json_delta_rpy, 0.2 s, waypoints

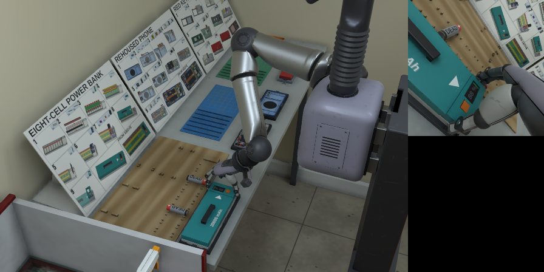R 336 -2 33, 0 -2 -100, 100 -1 1, 72, tips 13 -4 105, 20 80 105, 5 81 105, -8 36 46. Base. Camera -64 1010 1065, 33 -72 -61, -92 -40 -1

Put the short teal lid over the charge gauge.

{"arm": {"position": {"x": -0.8, "y": -0.5, "z": -6.3}, "rotation": {"roll": 1.1, "pitch": 0.3, "yaw": -0.5}, "grip": 0.72, "thumb": {"thumb_x": 0.4, "thumb_y": 32.1, "thumb_z": -0.3}, "index": {"index_x": -1.2, "index_y": -17.3, "index_z": 0.8}, "middle": {"middle_x": -0.3, "middle_y": -14.8, "middle_z": -0.8}, "ring": {"ring_x": 0.0, "ring_y": -0.9, "ring_z": 0.8}}, "base": {"forward": 0.8, "left": -0.1, "turn_left": 0.0}}
